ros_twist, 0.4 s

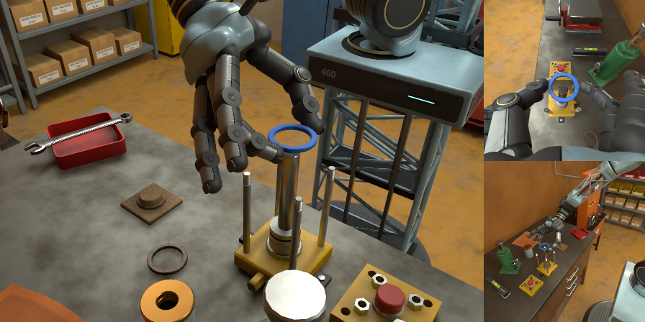R 621 114 1119, 8 78 -62, 100 -8 2, 55, tips 0 -41 176, 30 110 168, 0 37 178, -30 109 168. Base. Camera 1010 342 1398, -65 -49 -58, -61 79 0

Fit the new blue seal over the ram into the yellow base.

twist: {linear: {x: 0.002, y: 0.002, z: -0.057}, angular: {x: 0.00, y: 0.00, z: 0.00}}
gripper: {position: 0.040}
thumb: {thumb_x: 0.000, thumb_y: 0.000, thumb_z: 0.000}
index: {index_x: 0.000, index_y: 0.000, index_z: 0.000}
middle: {middle_x: 0.000, middle_y: 0.000, middle_z: 0.000}
ring: {ring_x: 0.000, ring_y: 0.000, ring_z: 0.000}
cmd_vel: {linear: {x: 0.000, y: 0.000}, angular: {z: 0.000}}
